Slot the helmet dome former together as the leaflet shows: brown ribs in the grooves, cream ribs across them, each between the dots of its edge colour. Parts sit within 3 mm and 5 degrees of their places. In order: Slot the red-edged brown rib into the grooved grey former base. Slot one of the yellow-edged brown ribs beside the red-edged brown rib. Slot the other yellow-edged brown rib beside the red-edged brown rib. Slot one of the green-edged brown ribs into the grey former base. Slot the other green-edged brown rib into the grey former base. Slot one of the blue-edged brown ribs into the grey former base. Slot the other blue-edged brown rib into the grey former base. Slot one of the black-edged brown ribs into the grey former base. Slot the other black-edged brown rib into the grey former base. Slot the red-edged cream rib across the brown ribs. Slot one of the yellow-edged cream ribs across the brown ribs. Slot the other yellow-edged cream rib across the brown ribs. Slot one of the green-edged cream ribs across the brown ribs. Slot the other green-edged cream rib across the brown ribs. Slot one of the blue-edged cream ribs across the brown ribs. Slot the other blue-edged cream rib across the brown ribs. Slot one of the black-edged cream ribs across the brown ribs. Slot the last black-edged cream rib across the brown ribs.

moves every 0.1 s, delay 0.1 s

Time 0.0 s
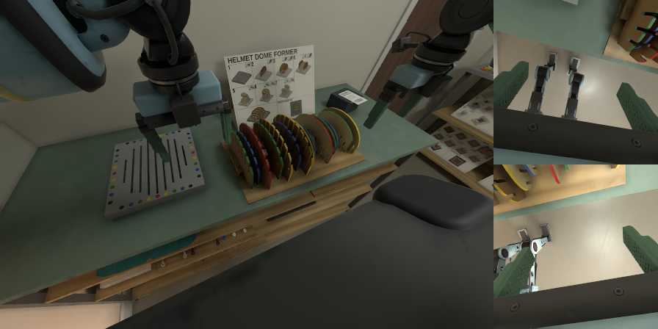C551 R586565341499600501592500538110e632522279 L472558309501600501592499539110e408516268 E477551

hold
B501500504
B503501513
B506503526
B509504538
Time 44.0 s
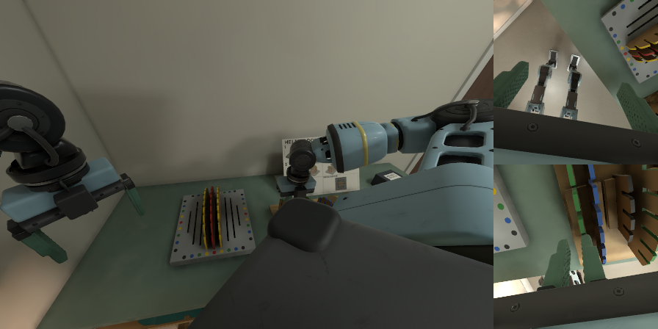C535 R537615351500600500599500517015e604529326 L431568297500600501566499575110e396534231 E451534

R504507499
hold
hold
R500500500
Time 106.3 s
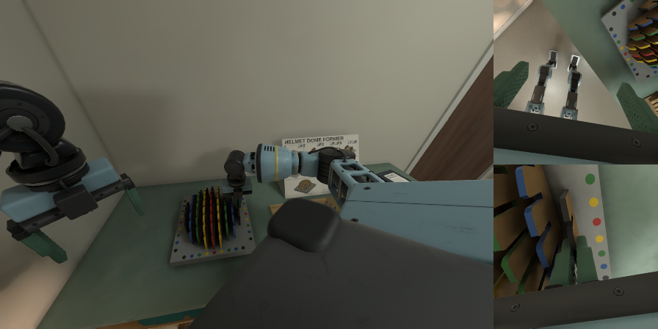C535 R487633370499600501599500515005e562570351 L431568297500600501566499575110e396534231 E451534

hold
hold
R500500500500500500510
R500500500500500500508
hold
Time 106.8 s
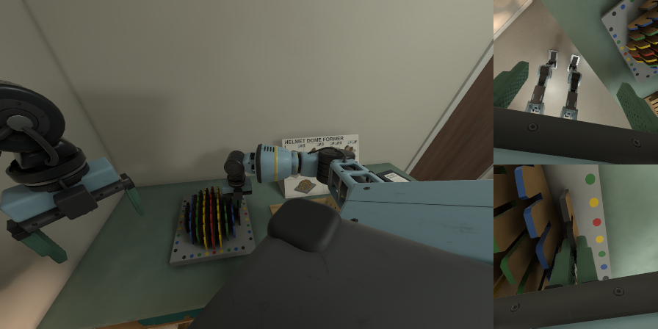C535 R487633370500600500599500515014e562570351 L431568297500600501566499575110e396534231 E451534

hold
R500499500500500500503
R500495500
R500489500
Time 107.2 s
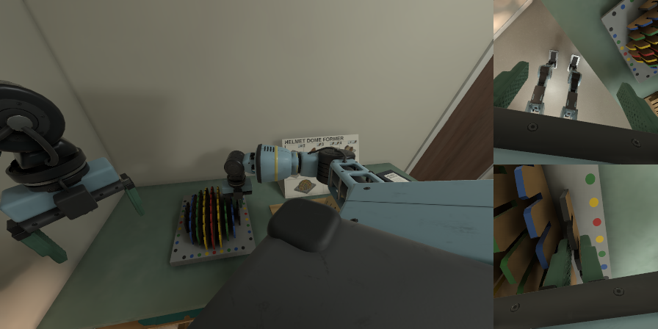C535 R487633370500600500599500515016e562570351 L431568297500600501566499575110e396534231 E451534

R500480500
R501471500
R505468501
R511471500
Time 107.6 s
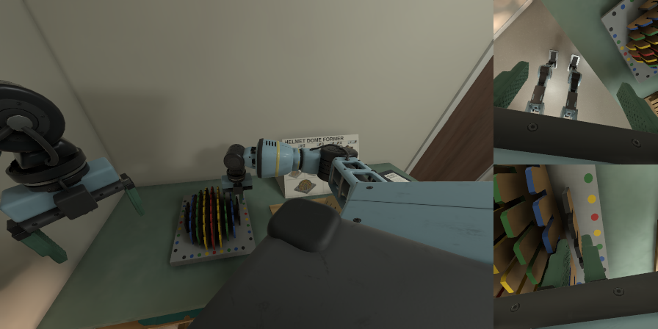C535 R487623370499600501599501515016e563566352 L431568297500600501566499575110e396534231 E451534

R519478499
R528486498
R539494499
R547499499
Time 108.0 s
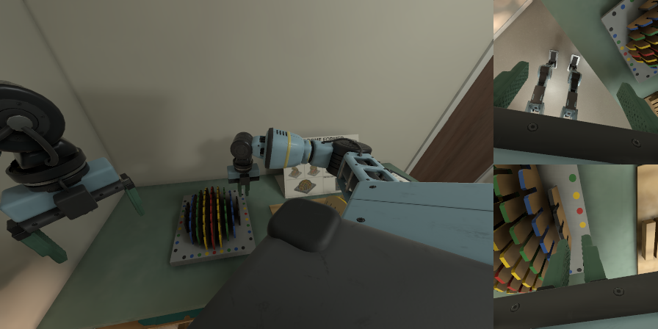C535 R497615369499600501599500515016e574561349 L431568297500600501566499575110e396534231 E451534

R552501498
R554500497
R554500498
R555500498
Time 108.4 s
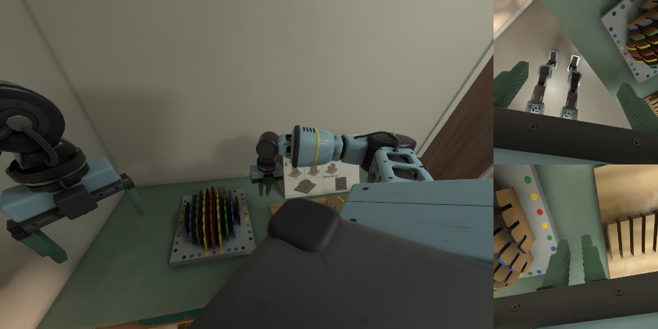C535 R519615369499600501599500516016e593550339 L431568297500600501566499575110e396534231 E451534

R555500498499499500500e534473469
R555500498
R554501498
R555501497
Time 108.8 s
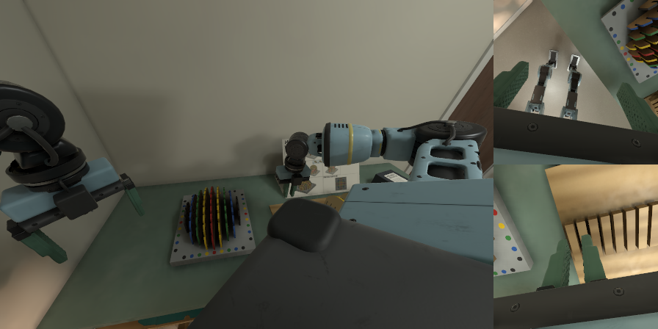C535 R543615368499600500599501517016e607538325 L431568297500600501566499575110e396534231 E451534

R554500498
R554500498
R555500498e515486469
R555500498e513490471
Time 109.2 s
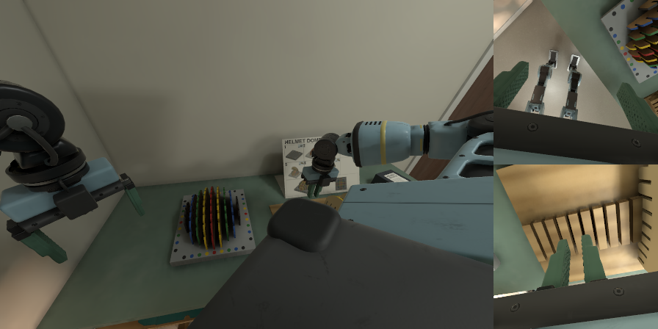C535 R569616367500600500599500517016e614530311 L431568297500600501566499575110e396534231 E451534

R555500498e511492473
R555501498e509493476
R554501498e508496479
R553500498e507499481
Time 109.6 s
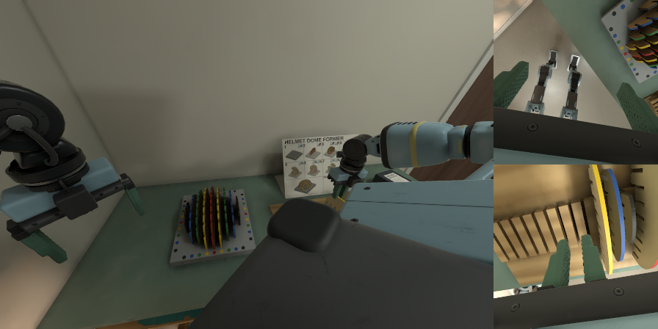C535 R590616366499600500599500517016e618527301 L431568297500600501566499575110e396534231 E451534

R549501498
R543502498
R534504499
R525506499
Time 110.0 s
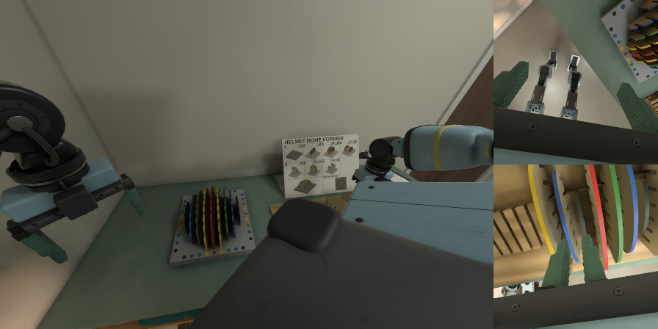C535 R610617365499600500599501517016e620528296 L431568297500600501566499575110e396534231 E451534

R515508500
R506507500
R500504500
hold
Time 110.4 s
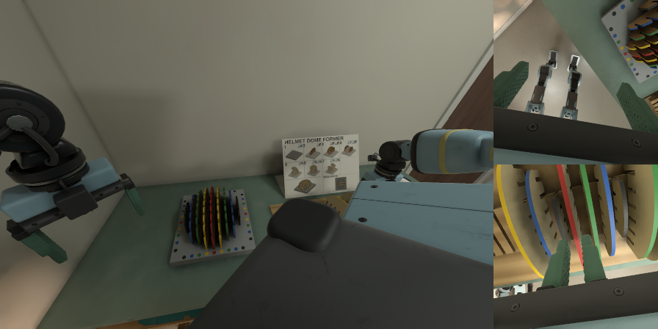C535 R615620365500600500599500517016e620529296 L431568297500600501566499575110e396534231 E451534

hold
R500500500
hold
R500503500
R501505500500499500500
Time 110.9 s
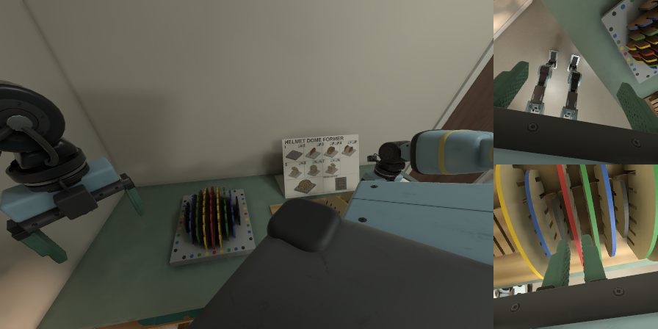C535 R615621365500600500599500517016e620529296 L431568297500600501566499575110e396534231 E451534

R501508500
R500510500
R500510500
R500507499
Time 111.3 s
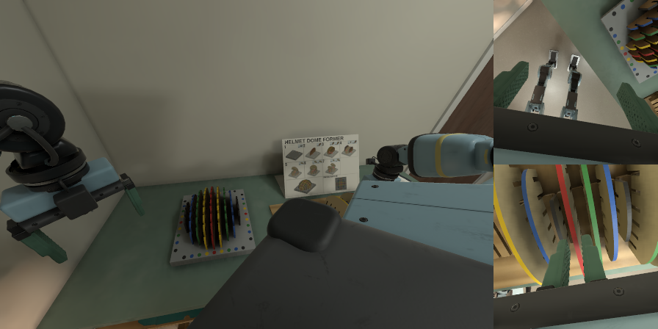C535 R615624365500600500598500518016e620531297 L431568297500600501566499575110e396534231 E451534

hold
hold
hold
R500500500500500500484
hold
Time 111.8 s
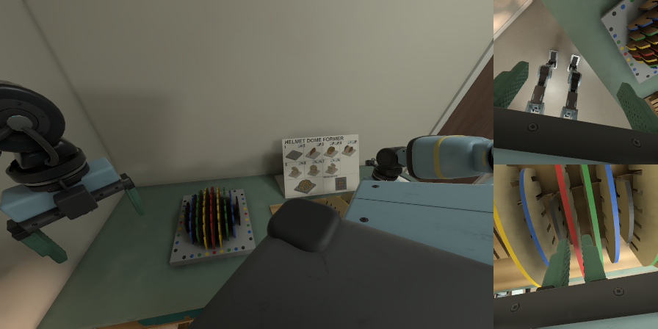C535 R615625365500600500598500518012e620531298 L431568297500600501566499575110e396534231 E451534

hold
hold
R500497500
R500493500
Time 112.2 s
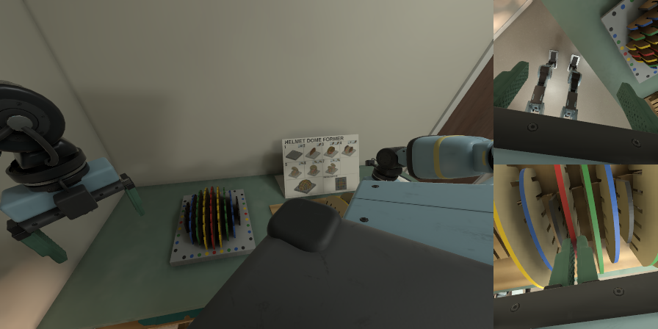C535 R615624365500600500598500518005e620531297 L431568297500600501566499575110e396534231 E451534

R500484500
R500473500
R500462500
R500453501
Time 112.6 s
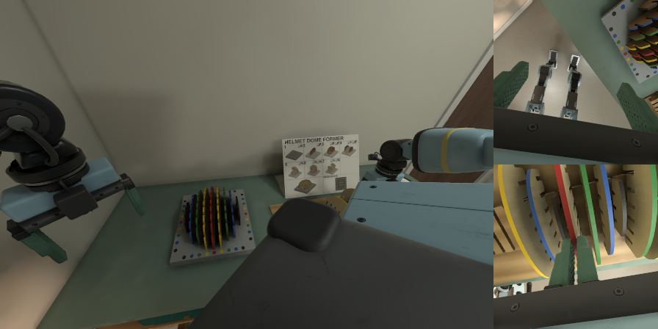C535 R615614365500600500598500518005e620527294 L431568297500600501566499575110e396534231 E451534

R500449501e499486486
R500450500
R497455500
R491462500
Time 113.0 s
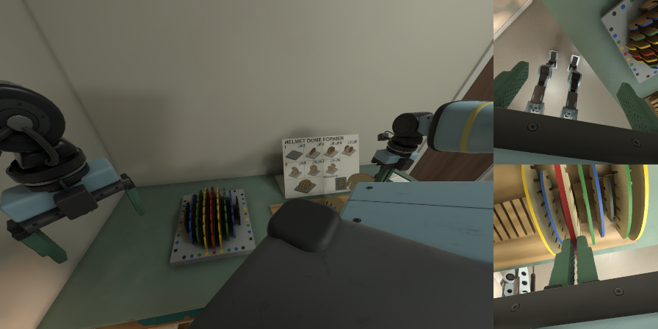C535 R615592365500600500598500518005e619520289 L431568297500600501566499575110e396534231 E451534

R482473501500499500500
R473483501500498500500
R462491501500495500500
R453497501500491500500
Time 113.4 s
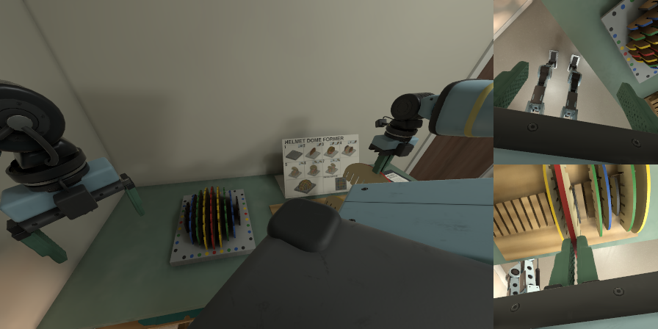C535 R604584365500600500598500521005e617516289 L431568297500600501566499575110e396534231 E451534

R447500501500486500500
R445500500500483501500
R445500500500481501500
R446500500500481501500
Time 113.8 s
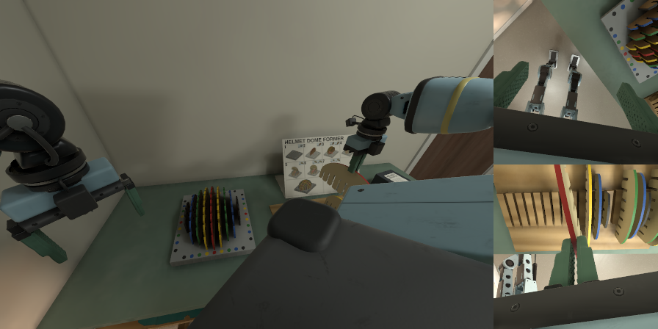C535 R581584365500600501590500544005e615516297 L431568297500600501566499575110e396534231 E451534

R446500500500481500500
R446500501500481500500
R445500501500481501500e489516535
R446500501500481501500
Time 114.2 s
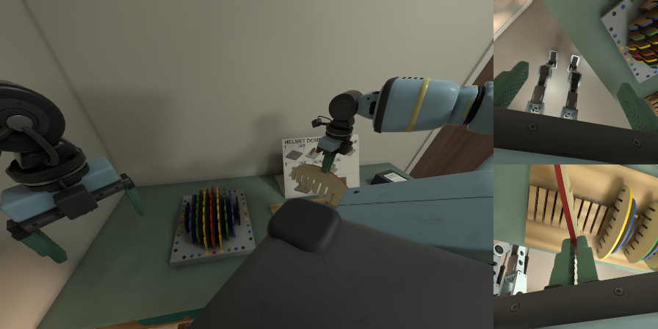C535 R557584365500600501574500567005e611520310 L431568297500600501566499575110e397534231 E451534

R446500500500480500500
R446500500500480500500
R445500500500481501500
R445500501500481501500
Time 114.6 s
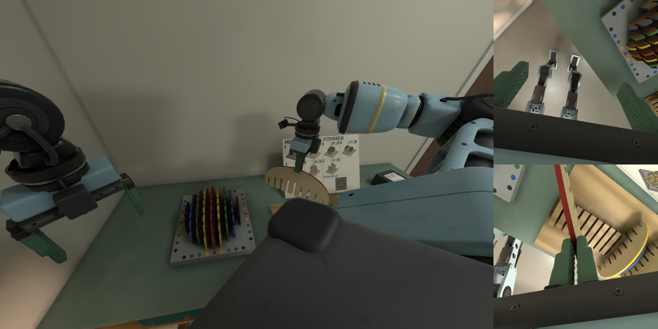C535 R534583365500600501552500586005e603532328 L431568297500600501566499575110e397534231 E451534

R448500501500481500500
R452501501500483500500e451564540
R453501500500484500500e449548531
R449500500500482500500e447528526
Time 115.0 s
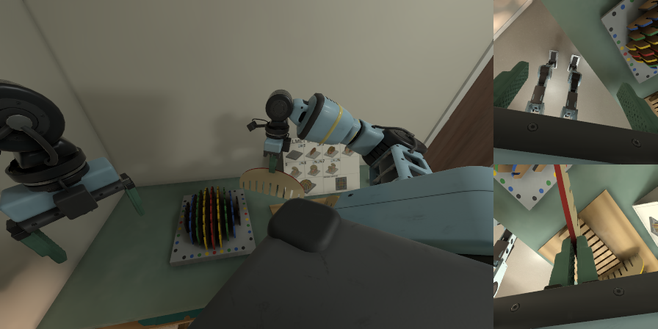C535 R513584365499600500528500596005e583557345 L431568297500600501566499575110e396534231 E451534

R446500500500481500500e446514522
R446500500500481501500e450503517
R446500500500482501500e453494513
R446500500500484501500e454488511
